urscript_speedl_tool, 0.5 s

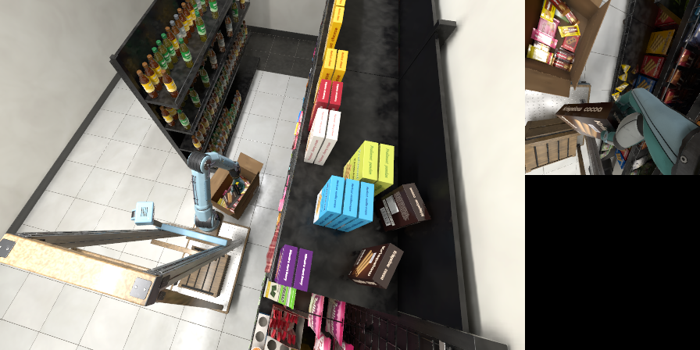R -221 1588 553, -33 62 -71, 68 68 28, 30, tips 15 22 125, 21 67 126, 4 67 125, -12 66 122, -28 65 109. Camera 2352, -1 92 40, 100 1 0

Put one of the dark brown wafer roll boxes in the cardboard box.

speedl(in_tool([0.043, 0.072, 0.064, 0.00, 0.00, 0.00]), a=5)
rq_move(214)
set_thumb([0.000, 0.000, 0.000])
set_index([0.000, 0.000, 0.000])
set_middle([0.000, 0.000, 0.000])
set_ring([0.000, 0.000, 0.000])
set_little([0.000, 0.000, 0.000])
